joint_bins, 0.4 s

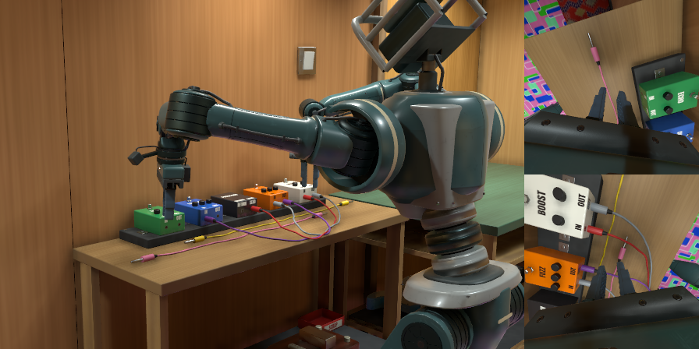R joints 111 35 -116 95 -79 77 -62, 500 -181 102, 6 -7 -100, -89 -46 -2, 20. L joints 112 55 -118 95 -82 77 -84, 501 323 99, 9 2 -100, 87 -49 7, 20. Torso joints 365. Base. Camera -710 1244 465, 69 -70 -18, -71 -70 1

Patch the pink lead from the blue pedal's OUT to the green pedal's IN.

128 132 124 133 130 129 184 47 132 139 118 124 123 137 167 47 128 128 128 128
